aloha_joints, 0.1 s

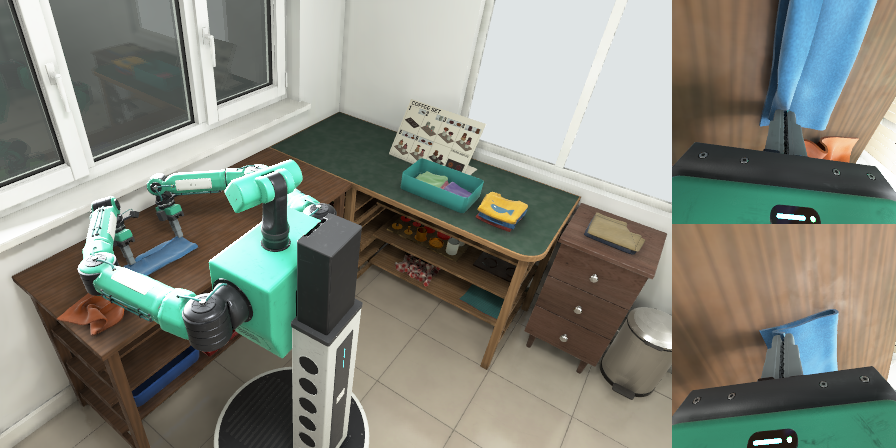R joints 84 24 -88 64 -79 102 -42, 667 -162 790, -37 4 -93, -92 10 37, 2. L joints 85 5 -89 47 99 -105 -53, 686 47 790, -38 4 -93, -92 8 38, 2. Torso joints 483. Base. Camera -586 789 1963, 40 -69 -60, -84 -53 5
[1.479, 0.095, -1.546, 0.812, 1.721, -1.830, -0.917, 0.02, 1.471, 0.411, -1.538, 1.109, -1.379, 1.783, -0.740, 0.02, 0.483, 0.000, 0.000, 0.000]

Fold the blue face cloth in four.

[1.481, 0.101, -1.543, 0.825, 1.722, -1.830, -0.910, 0.01, 1.473, 0.412, -1.536, 1.112, -1.376, 1.788, -0.738, 0.00, 0.484, 0.000, 0.000, 0.000]
